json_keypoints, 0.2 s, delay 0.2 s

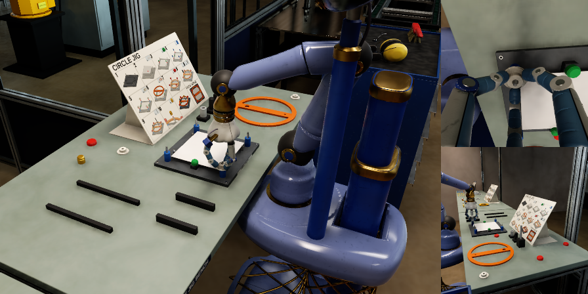R 241 134 62, 1 0 -100, 83 -56 0, 23, tips 0 -18 146, 19 10 147, -17 11 147. Base. Camera -184 1050 747, 36 -77 -53, -90 -43 0
{"arm": {"points": [240.8, 133.4, 182.4, 223.5, 145.6, 62.4, 259.4, 121.5, 62.5], "thumb": [0.0, -17.6, 146.1], "index": [19.2, 9.6, 147.3], "middle": [-16.8, 10.6, 146.9]}, "base": [0.0, 0.0, 0.000]}

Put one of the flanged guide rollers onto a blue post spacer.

{"arm": {"points": [241.2, 132.7, 181.1, 218.6, 148.4, 61.0, 264.9, 117.3, 61.2], "thumb": [0.0, -27.2, 146.8], "index": [23.2, 13.2, 147.1], "middle": [-23.8, 13.2, 146.7]}, "base": [0.0, 0.1, 0.000]}
